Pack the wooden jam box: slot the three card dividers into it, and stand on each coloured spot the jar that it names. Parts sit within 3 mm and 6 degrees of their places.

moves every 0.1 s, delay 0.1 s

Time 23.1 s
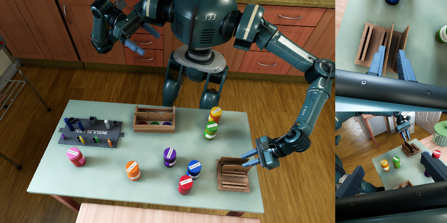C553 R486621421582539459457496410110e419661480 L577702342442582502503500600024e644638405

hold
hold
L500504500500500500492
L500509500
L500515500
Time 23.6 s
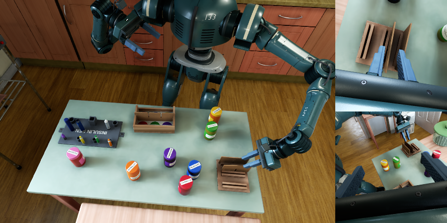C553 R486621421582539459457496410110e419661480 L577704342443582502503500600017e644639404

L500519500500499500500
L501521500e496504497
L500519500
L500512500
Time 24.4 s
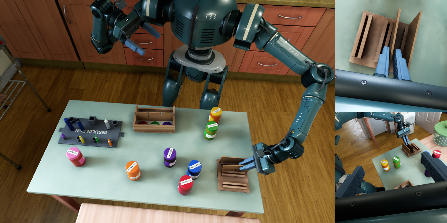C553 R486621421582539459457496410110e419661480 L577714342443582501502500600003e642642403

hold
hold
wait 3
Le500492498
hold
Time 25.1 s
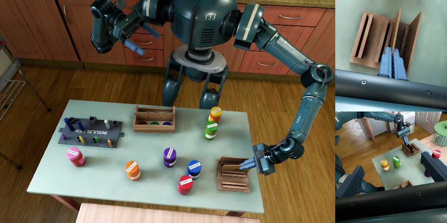C553 R486621421582539459457496410110e419661480 L577714342443582501502500600002e642641403

Le498489495
L500502501e498489495
Le497489494
Le498491496
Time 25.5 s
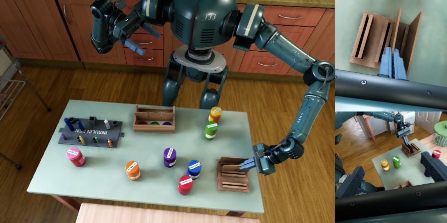C553 R486621421582539459457496410110e419661480 L577714342443582501502500600002e641636401

Le497491495
Le496491494
hold
hold
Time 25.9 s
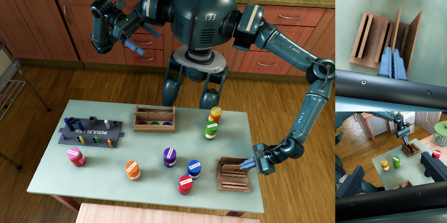C553 R486621421582539459457496410110e419661480 L577714342443582501502500600002e640633399

hold
L500496501
L500489501500499500500
L499475500500496500500
L497464501500492500500
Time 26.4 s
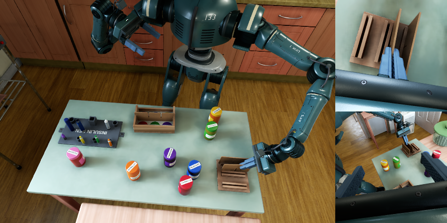C553 R486621421582539459457496410110e419661480 L578711342443582500501500600002e642631401

L493455504500487500500
L487452509501484501500
L477459517500482501500
L469471524500481500500
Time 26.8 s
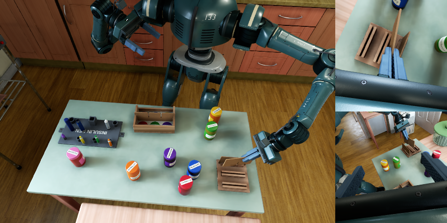C553 R486621421582539459457496410110e419661480 L574693344444582489482500598002e649626409

L462485530501481500500
L460494532501481500500e497496495
L459500534501481501500e491496487
L459500534501481501500e483496481
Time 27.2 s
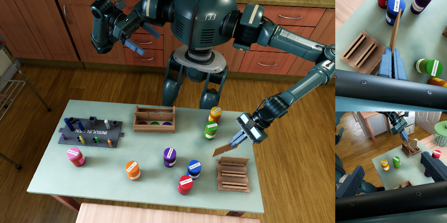C553 R486621421582539459457496410110e420661480 L558687357449582475456500590002e648625408

L459501534501481500500e475497472
L459500533501481500500
L460500533500481501500
L460500533500480501500
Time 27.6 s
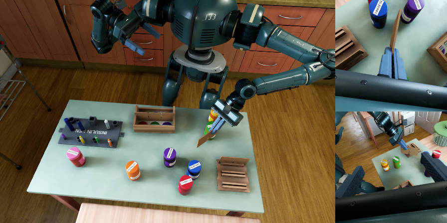C553 R486621421582539459457496410110e419661480 L541687371457582463434500575002e635625394

L460500533500480501500e433505461
L460500534501481500500
L460500533501481500500
L461501534501481500500
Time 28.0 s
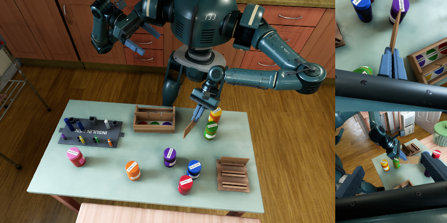C553 R486621421582539459457496410110e419661480 L524687385468582452416500555002e605628380

L461501534500481500500e412511494
L461500534500481500500e413509505
L460501535500481500500e416500513
L461503536501482500500e420487521
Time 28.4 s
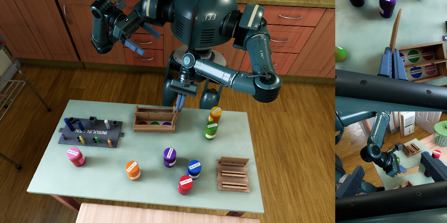C553 R486621421582539459457496410110e419661480 L510687397481582446406500533002e578631379

Re500501500 L465507532500483500500e430482526
L470511528500485500500e443486527
L481514518501489500500e464493520
L491513509501493500500e482497511
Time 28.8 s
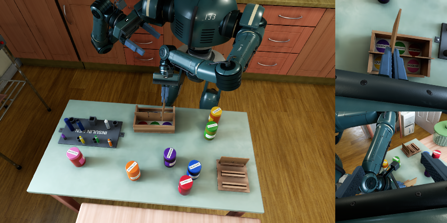C553 R486621421582539459457496410110e419661480 L494690411496582443400500507002e545625391

L498508502
hold
hold
hold
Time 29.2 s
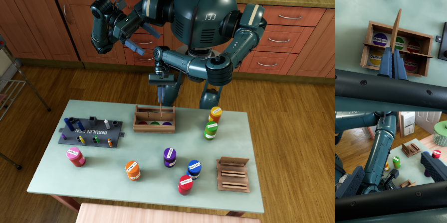C553 R486621421582539459457496410110e419661480 L493693412498582443400500503002e543625392

L500504500
L500508501500499500500
L500510501
L500511500
L500513500
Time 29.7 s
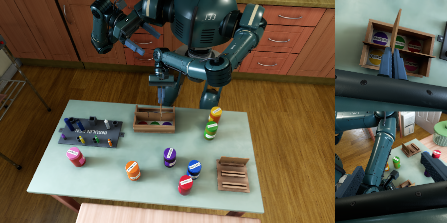C553 R486621421582539459457496410110e419661480 L493696413499582443400500502002e543628392

L500515500
L500515500
L501517500
L500520499
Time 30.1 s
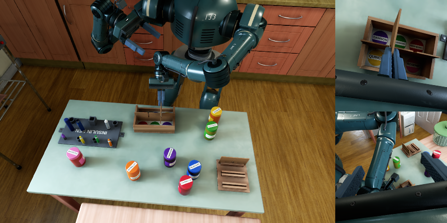C553 R486621421582539459457496410110e419661480 L493701412499581441400500502002e542631393

L500521499
L501521499
L501521500
L500519500
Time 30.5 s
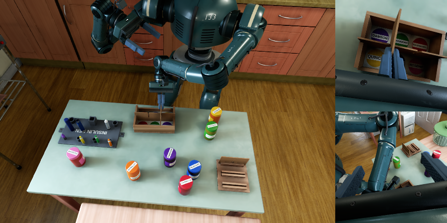C553 R486621421582539459457496410110e419661480 L493707412499581441400500502002e541634394

L500517500
L501515500
L501513500
L501510501
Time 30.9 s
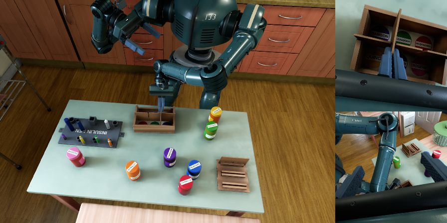C553 R486621421582539459457496410110e419661480 L493712412499581441400500502002e541637395

hold
hold
hold
L501505500502500500514
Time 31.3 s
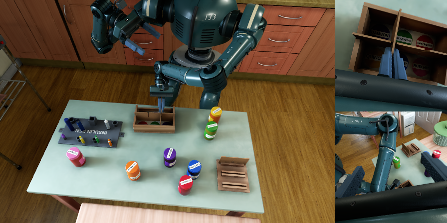C553 R486621421582539459457496410110e419661480 L493713412499581441400499502002e541637395

hold
hold
hold
hold
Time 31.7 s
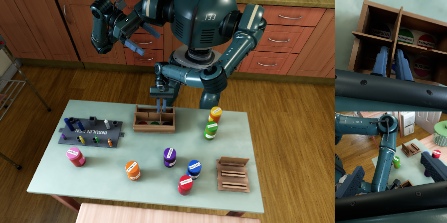C553 R486621421582539459457496410110e419661480 L493714412499582443400499502016e542638395

hold
hold
hold
L500494500
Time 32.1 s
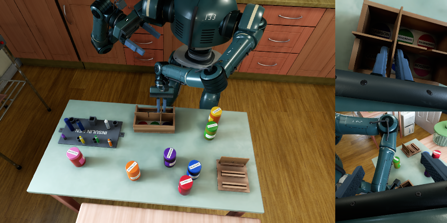C553 R486621421582539459457496410110e419661480 L493714412499582443400499502016e542638395

L500486500500501500508
L501475499501503500500
L504468497502505499500
L514471489503510498500
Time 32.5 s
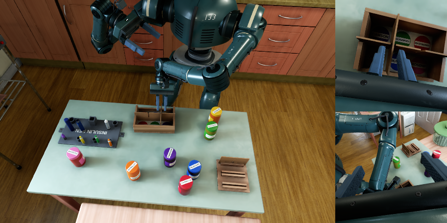C553 R486621421582539459457496410110e419661480 L493705412497583444400500506024e544632392

Re500499500 L524480481505515497500e539472476
L531488476506518497500
L533493475506518497500
L533497476506518497500
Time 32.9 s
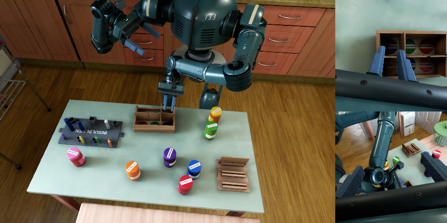C553 R486621421582539459457496410110e419661480 L505699403488587453404503529024e564622382

L532499476506518497500
L533500476506518497500e561486493
L534501476506518497500e562485498
L534500476506518497500e560488504
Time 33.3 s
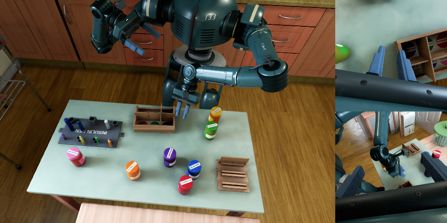C553 R486621421582539459457496410110e419661480 L517698394481591463414503550024e583618379

L533500476506518498500e560489508
L533500476505518498500
L533500476504518499500e554499515
L533500475502519501500e558512520
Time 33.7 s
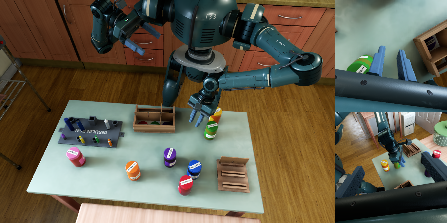C553 R486621421582539459457496410110e420661480 L533698383476594478432500573024e613614383

L533500474499519504500e558519525
L533500473497518506500e554517529
L532499474497518506500e544511529
L532500474497518506500e536513528
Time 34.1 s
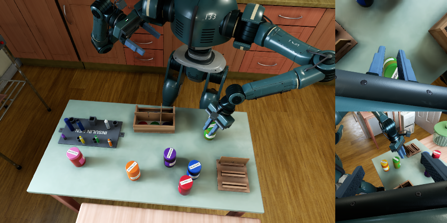C553 R486621421582539459457496410110e419661480 L547698372464592484453497588024e635620395

L532500474497519506500e530512526
L533501475497519506500
L533502475497519506500
L533503475497519506500
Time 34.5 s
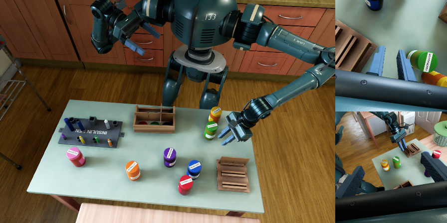C553 R486621421582539459457496410110e419661480 L560699362453588492477497597024e646624404

L532504475497519506500
L529506478497517506500
L525508481498515505500
L519507487498512504500
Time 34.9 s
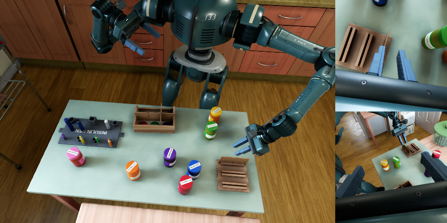C553 R486621421582539459457496410110e419661480 L573701353445583502501499600024e647626406

L511505492498508503500
L505503497
hold
hold
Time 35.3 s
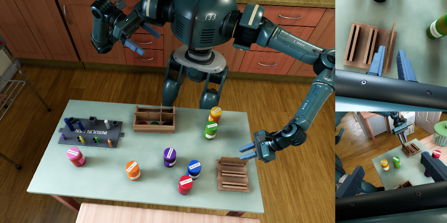C553 R486621421582539459457496410110e419661480 L576702350442582504508500600024e646627405

L499505500500500499492
L500510499
L500516499
L501519499
L500520500
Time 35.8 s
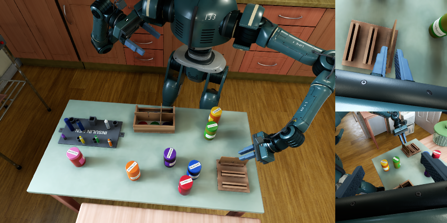C553 R486621421582539459457496410110e419661480 L576707350443582505508500600016e644628403

L500518500
L500513500
L500508500500500500484
L500504500
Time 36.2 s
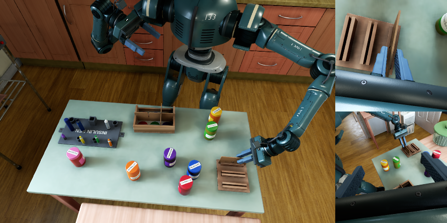C553 R486621421582539459457496410110e419661480 L576714350443582505508500600014e643630402

L500502500
hold
hold
L500495500
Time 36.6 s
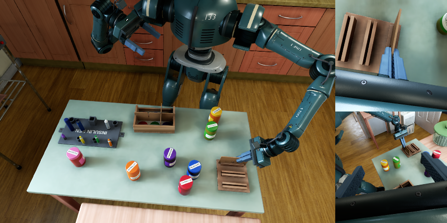C553 R486621421582539459457496410110e419661480 L576714350443582505508500600002e643630402

L500488500500499500500
L498475500500496500500
L495464502500492500500
L486459508500486500500
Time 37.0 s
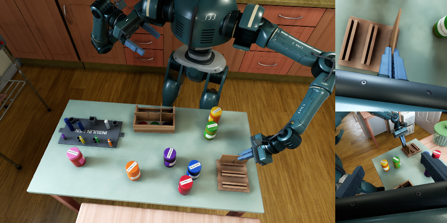C553 R486621421582539459457496410110e419661480 L575705350443582501502500600002e646628405

L475460515501483500500
L465467520501481500500e508492509
Re499499502 L460475523500481501500e501492501
L458483525500481501500
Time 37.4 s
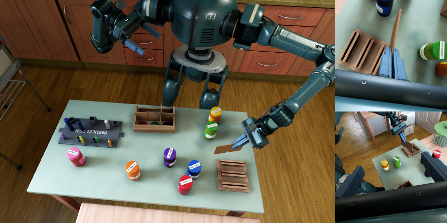C553 R486621421582539459457496410110e419661481 L562691358445582486477501597002e650624409

L457488526501481501500
L457492526501481500500
L457495527501481500500
L457497527501481500500
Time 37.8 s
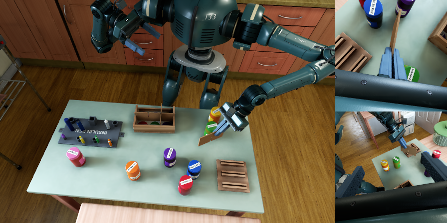C553 R486621421582539459457496410110e419661480 L544687369450582473452500588002e642622401

L456499527501480500500
L455500527500480501500
L455500527500480501500
L456500528500480501500
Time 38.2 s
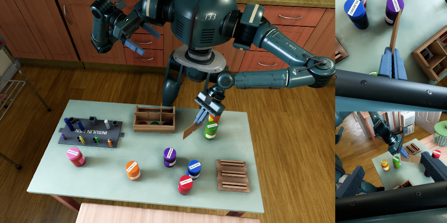C553 R486621421582540459457496410110e419661480 L525687380459582460430500571002e619624385

L456500528500480500500e416506476
L456501528501480500500e411502486
L456501528501480500500e413503497
L456501529500480500500
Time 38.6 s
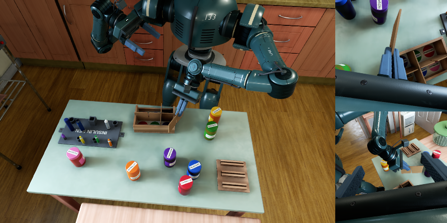C553 R486621421582539459457496410110e419661480 L507687391472582450413500549002e584626378

L456502530500481500500
L456503530500481500500
L457505530500481500500e433510528
L460507528500482500500e441506531
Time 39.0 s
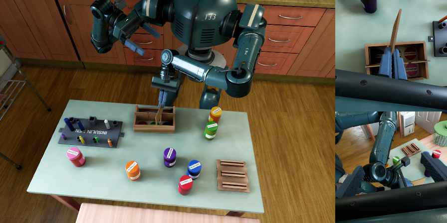C553 R486621421582540459457496410110e419661480 L489688404488582444402501522002e553631387

L464509525500484501500e451508532
L474511519500488500500
L486510511500492500500
L495507504
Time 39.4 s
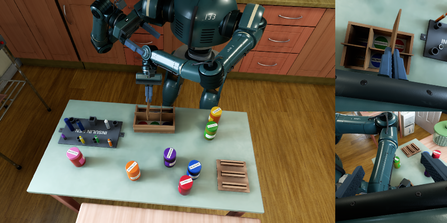C553 R486621421582539459457496410110e419661480 L478692412499582443400501503002e537635398

hold
L499501500
hold
hold
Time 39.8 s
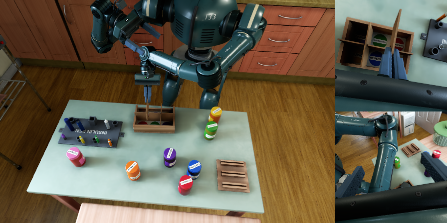C553 R486621421582539459457496410110e419661480 L477693412499582443400500503002e537635398

L501503501
L501506502
L500508502
L500509501
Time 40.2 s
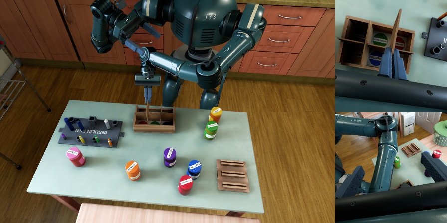C553 R486621421582539459457496410110e419661480 L477695413499582443400500503002e536636399

L500510500
L500512500
L500513500
L500514500
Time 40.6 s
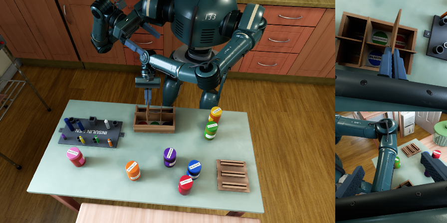C553 R486621421582539459457496410110e419661480 L477699413499581442400500503002e536639399

L500517499
L500519498503500500500
L500519499
L500520499
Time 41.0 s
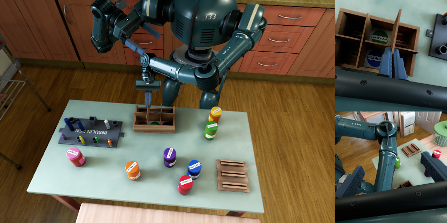C553 R486621421582539459457496410110e419661481 L477704412499581442400500502002e536641400

L500521500502500500500
L500521500
L500519500
L500517500
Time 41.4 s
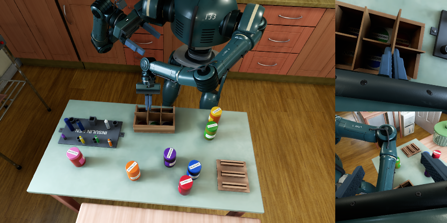C553 R486621421582539459457496410110e419661481 L477710412499581441400500502002e536644401

L501515500
L501514500
L501511500
hold
